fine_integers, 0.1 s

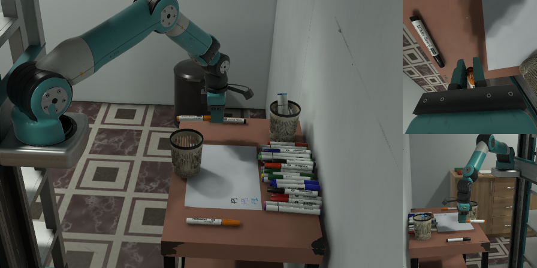R 618 320 79, 6 1 -100, -3 -100 -1, 16. Camera 619 -1067 949, -3 83 -56, 100 5 2
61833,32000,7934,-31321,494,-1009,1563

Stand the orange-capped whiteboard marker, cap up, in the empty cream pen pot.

60415,29686,12976,-31095,745,-4552,0
